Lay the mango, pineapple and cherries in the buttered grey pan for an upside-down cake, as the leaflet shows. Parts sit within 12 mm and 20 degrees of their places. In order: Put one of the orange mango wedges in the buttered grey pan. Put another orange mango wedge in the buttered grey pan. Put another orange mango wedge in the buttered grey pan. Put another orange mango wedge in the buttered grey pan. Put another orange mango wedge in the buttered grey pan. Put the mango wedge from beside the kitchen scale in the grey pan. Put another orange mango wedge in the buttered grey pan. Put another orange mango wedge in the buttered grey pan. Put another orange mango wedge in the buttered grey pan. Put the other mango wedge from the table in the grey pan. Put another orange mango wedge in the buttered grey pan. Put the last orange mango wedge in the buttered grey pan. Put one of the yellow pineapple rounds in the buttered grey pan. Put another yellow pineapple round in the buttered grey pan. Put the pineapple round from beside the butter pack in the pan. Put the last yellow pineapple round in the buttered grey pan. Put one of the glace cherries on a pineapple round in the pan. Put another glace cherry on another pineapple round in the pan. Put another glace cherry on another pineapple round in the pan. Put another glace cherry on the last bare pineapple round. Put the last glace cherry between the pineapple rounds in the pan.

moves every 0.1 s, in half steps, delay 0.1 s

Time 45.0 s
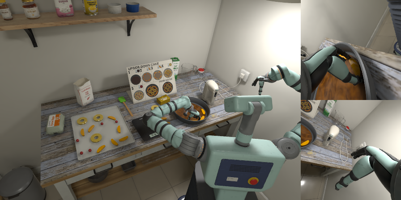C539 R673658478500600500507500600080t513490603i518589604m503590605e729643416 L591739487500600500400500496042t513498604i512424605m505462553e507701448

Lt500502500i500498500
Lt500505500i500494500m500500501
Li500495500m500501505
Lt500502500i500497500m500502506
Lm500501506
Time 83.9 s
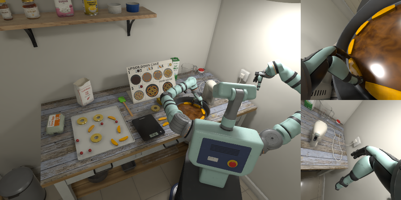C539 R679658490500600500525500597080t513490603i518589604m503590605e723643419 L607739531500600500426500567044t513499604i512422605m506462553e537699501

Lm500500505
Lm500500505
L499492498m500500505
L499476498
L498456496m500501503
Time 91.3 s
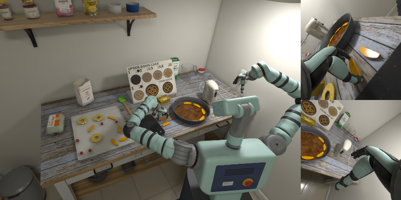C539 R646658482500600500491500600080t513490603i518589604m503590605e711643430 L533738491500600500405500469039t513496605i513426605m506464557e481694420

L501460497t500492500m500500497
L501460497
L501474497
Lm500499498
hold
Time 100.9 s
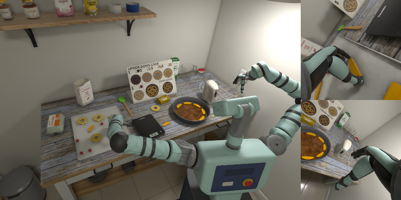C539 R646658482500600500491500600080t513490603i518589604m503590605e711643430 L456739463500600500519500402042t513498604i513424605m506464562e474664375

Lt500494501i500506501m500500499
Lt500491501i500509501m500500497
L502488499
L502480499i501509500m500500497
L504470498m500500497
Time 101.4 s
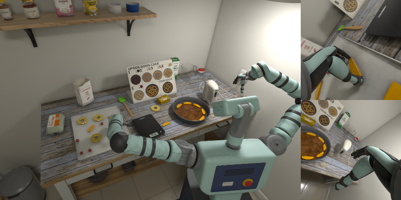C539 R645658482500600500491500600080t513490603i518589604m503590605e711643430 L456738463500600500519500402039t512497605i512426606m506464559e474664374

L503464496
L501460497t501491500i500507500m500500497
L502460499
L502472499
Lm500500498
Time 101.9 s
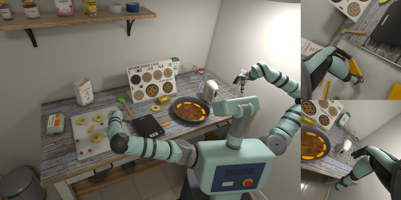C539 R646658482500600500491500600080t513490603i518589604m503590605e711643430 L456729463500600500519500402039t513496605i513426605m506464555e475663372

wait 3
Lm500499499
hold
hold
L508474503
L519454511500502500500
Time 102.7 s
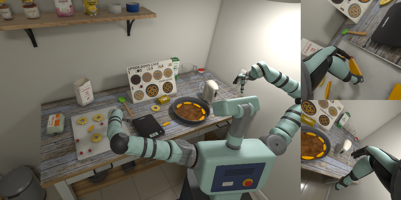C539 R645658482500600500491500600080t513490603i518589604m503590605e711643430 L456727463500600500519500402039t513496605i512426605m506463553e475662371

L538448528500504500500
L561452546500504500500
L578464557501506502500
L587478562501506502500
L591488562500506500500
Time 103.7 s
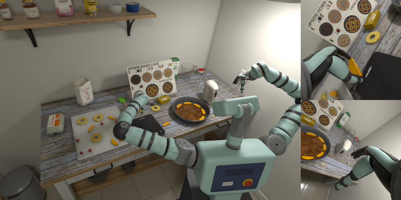C539 R646658482500600500491500600080t513490603i518589604m503590605e711643430 L499717492500600500510500401039t512497605i513427605m506463553e475669399

L602496543
L603496540502504499500
L604498537503504501500
L605498535
L605496530500504500500e550500578
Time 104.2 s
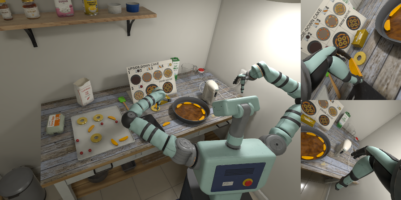C539 R646658482500600500492500600080t513490603i518589604m503590605e711643430 L528717503499600500507500400040t512497605i513427605m506463553e483672421

L606500528t501492500i500507500
L606506523502502499500
L602518520502502499500
L596536517
L582554512502502499500
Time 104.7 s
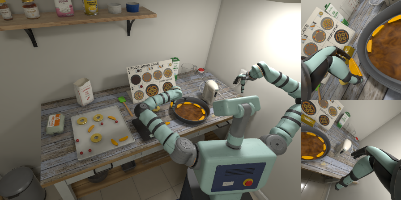C539 R646658482500600500492500600080t513490603i518589604m503590605e711642430 L557722510499600500505500400039t512496605i513426605m506463553e500674439

L550568506
L521572501
L505558497
L498538496
L498518496
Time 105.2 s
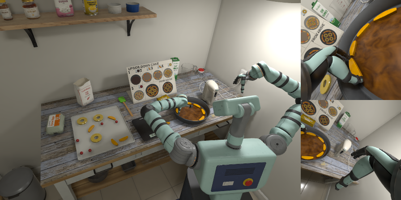C539 R646658482500600500491500600080t513490603i518589604m503590605e711642430 L564738511500600500504500400039t512496605i513426605m506463553e505682444

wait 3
L499498498
hold
hold
L496498497
hold
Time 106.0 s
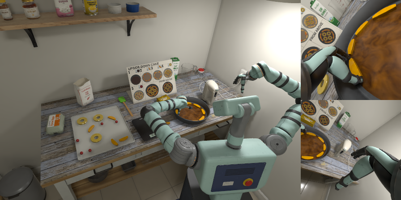C539 R646658482500600500491500600080t513490603i518589604m503590605e711642430 L563739511500600500504500400039t512496605i513426605m506463553e504684444

L499498498
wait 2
Lt501496500i500504500
Lt499500500i501500500
Lt500501500i500499500
Lt500502500i500498500
Lt500502500i500498500
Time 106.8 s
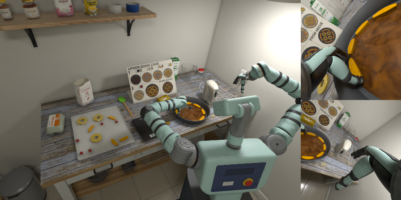C539 R646658482500600500491500600080t513490603i518589604m503590605e711642430 L563740511500600500504500400044t512499604i513424605m506463553e504684444

Lt500503500i500497500
Lt500504500i500495500m500501504
Lt500502500m500500505
Lm500500505
Lt501500500m500500505
L499486498m500500505
L499464498
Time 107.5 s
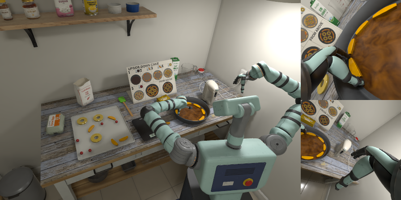C539 R646658482500600500491500600080t513490603i518589604m503590605e711642430 L563739511500600500504500400048t513502604i513419605m506463559e504683444

L495440494500498500500
L487422487500496500500e493452490
L467420474500490500500
L441432458498482501500
L424450446498476501500
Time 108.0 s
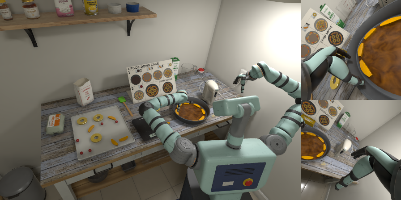C539 R646658482500600500491500600080t513490603i518589604m503590605e711642430 L558722508500600501510501401049t513502604i513419605m506463562e498671438

L414470440500474500500
L410484436498474501500
L410494436498476501500
L410498436498476501500
L411498435498476501500
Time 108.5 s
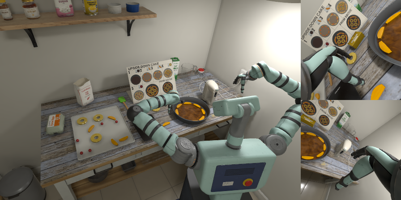C539 R646658482500600500491500600080t513490603i518589604m503590605e711643430 L534717491500600501533501406049t513502604i513419605m506463562e483667418

L410498436498478501500
L410498436498480501500
L410498436498480501500
L411498435498480501500
L411498435498482501500
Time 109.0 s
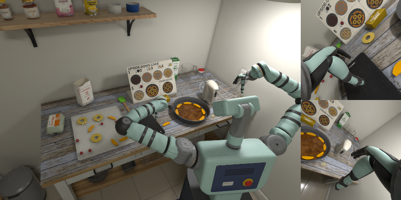C539 R646658482500600500491500600080t513490603i518589604m503590605e711643430 L512717476500600501549501413049t513502604i513419605m506463562e475665397

L410496436498484501500
L410496436498486501500
L412498437498486501500e508498413
L412498437500486500500
L412496437500488500500
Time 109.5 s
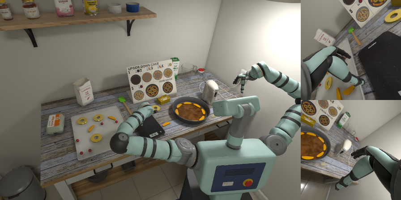C539 R646658482500600500491500600080t513490603i518589604m503590605e711643430 L486717459500600500562500421049t513502604i513419605m506463562e475663370

L411498435498490501500
L412502437498490501500
L416508439501492502500e520506450
L422518443501492502500e515510459
L438528453e510508475
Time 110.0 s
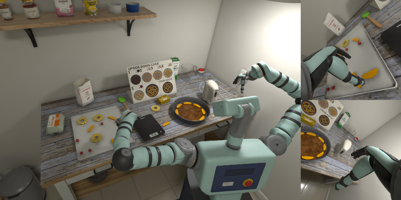C539 R646658482500600500491500600080t513490603i518589604m503590605e711643430 L459719440500600500569500428049t513502604i513419605m506463562e482664348

L460534469e503504492
L481528485498498501500e498504501
L495512494e497502504
hold
hold
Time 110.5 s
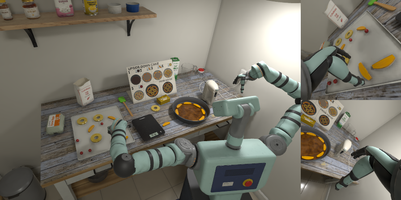C539 R645658482500600500491500600080t513490603i518589604m503590605e711643430 L451726435500600499571500429049t513502604i513419605m506463562e482665347

hold
hold
hold
L504494500
hold
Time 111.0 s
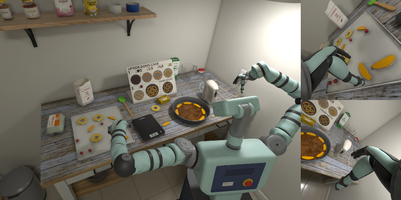C539 R646658482500600500491500600080t513490603i518589604m503590605e711643430 L452726435500600499571500429049t513502604i513419605m506463562e482665347

hold
hold
L498512501
L496530502502500499500
L498538501
L500536500
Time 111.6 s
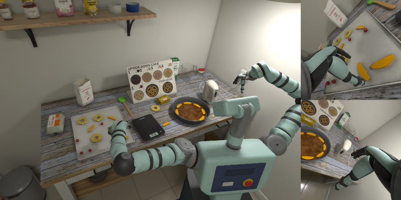C539 R646658482500600500491500600080t513490603i518589604m503590605e711643430 L451730435500600500571500429049t513502604i513419605m506463562e481665349

L502530499
L501520497
L501512497
L502506499
L502502499
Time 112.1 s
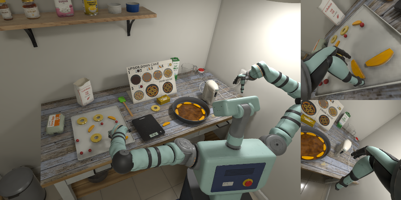C539 R646658482500600500491500600080t513490603i518589604m503590605e711643430 L451738436500600500571500429049t513502604i513419605m506463562e480665351

L502502499
L501502497
L501502497
hold
hold
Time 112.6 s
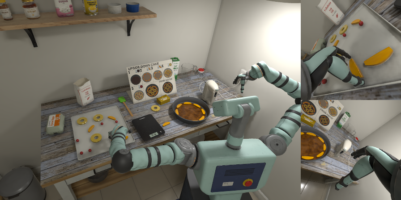C539 R646658482500600500491500600080t513490603i518589604m503590605e711643430 L451739436500600500571500429049t513502604i513419605m506463562e480665352

Lt500497500i500503500
Lt500495500i500505500
Lt500495500i500505500
Lt500495500i500505500
Lt499500500i500501500
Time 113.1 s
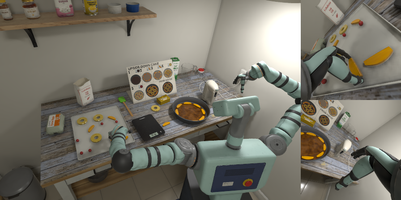C539 R646658482500600500491500600080t513490603i518589604m503590605e711643430 L451739436500600500571500429042t513498604i513423605m506463562e480665352

Lt500496500i500505500
Lt500492501i500509501m500500497
hold
Lt500490500i500509500
L502490499m500500497
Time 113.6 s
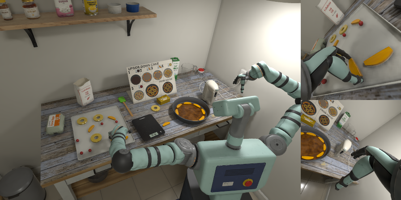C539 R646658482500600500491500600080t513490603i518589604m503590605e711643430 L451739436500600500571500429040t513497605i513426606m506463559e480665352

L502480499
L503470496m500500497e504504491
L503464496e504504489
L502458499t501492500m500500497
L502458499
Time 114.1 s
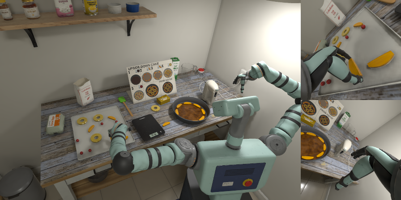C539 R646658482500600500492500600080t513490603i518589604m503590605e711642430 L451732436500600500571500430039t513496605i512426605m506463556e481665349

L502474499
L502490499m500499498
hold
hold
L504476509
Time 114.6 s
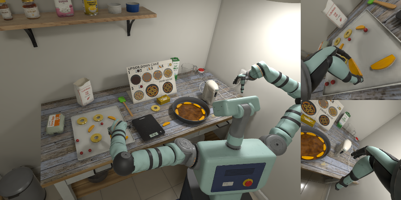C539 R646658482500600500492500600080t513490603i518589604m503590605e711643430 L451729436500600500571500429039t513496605i512426605m506462553e481664348

L507456523
L512454550
L516460577
L522468594
L528476600
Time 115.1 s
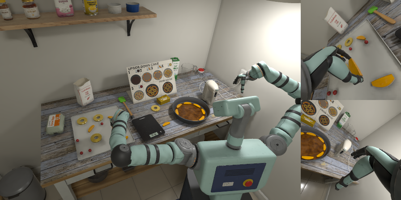C539 R646658482500600500492500600080t513490603i518589604m503590605e711643430 L454719449500600500571499429039t513496605i512426605m506462553e478663357

L533482602
L537488600
L542492597
L548494597
L554496594e510508600
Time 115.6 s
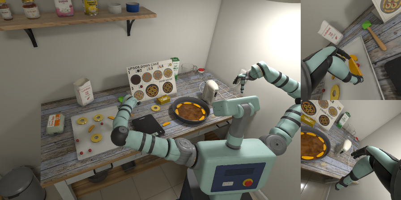C539 R646658482500600500491500600080t513490603i518589604m503590605e711642430 L465717480501600499571499430039t513496605i512426605m506462553e474666389

L561496590502498504500
L569494584
L577496578
L583496568
L591496557
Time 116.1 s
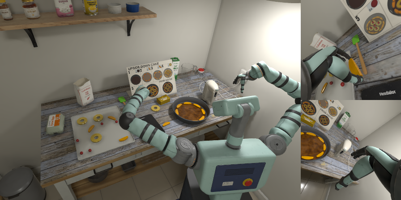C539 R646658482500600500492500600080t513490603i518589604m503590605e711643430 L485717503500600499572500430039t513496605i512426605m506462553e481667414

L598496545502498499500e544498570
L602496534t499492500i501508500e544494565
L606496520e544494556
L610496510e546490551
L609496499
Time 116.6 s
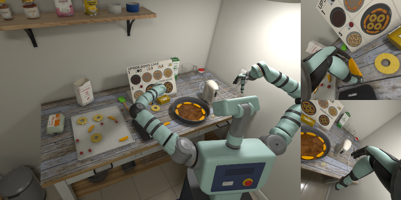C539 R646658482500600500492500600080t513490603i518589604m503590605e711642430 L513717512500600500572500431039t512496604i513426605m506462553e493665430

L609496490
L606496480500498500500
L606498474
L605502468
L603506464
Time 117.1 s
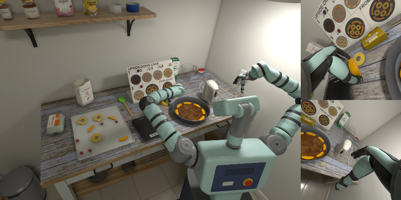C539 R646658482500600500492500600080t513490603i518589604m503590605e711642430 L543717507500600500573501432039t512496604i513426605m506462553e506661440

L600512459
L597520456
L589534455500498500500
L578548459t501492500
L551562472
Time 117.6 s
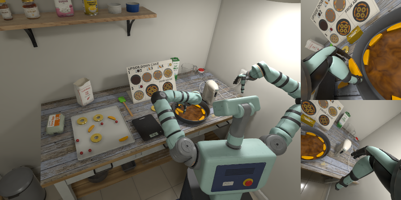C539 R646658482500600500492500600080t513490603i518589604m503590605e711642430 L567724496499600501574501432039t512496604i513426605m506462553e519658446

L523568484499500498500
L507556492
L501536497
L499516498
hold
